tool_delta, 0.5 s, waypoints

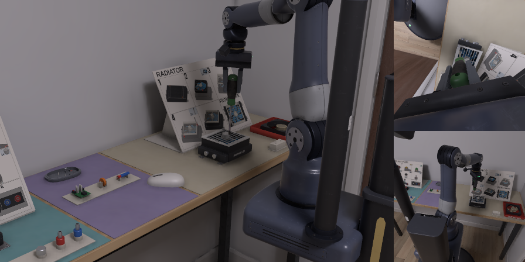R 127 437 1613, 0 100 0, -99 0 14, 32. Base. Camera 692, 1 34 94, 100 -3 0

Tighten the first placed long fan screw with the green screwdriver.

R509498506500500456490 B500500500
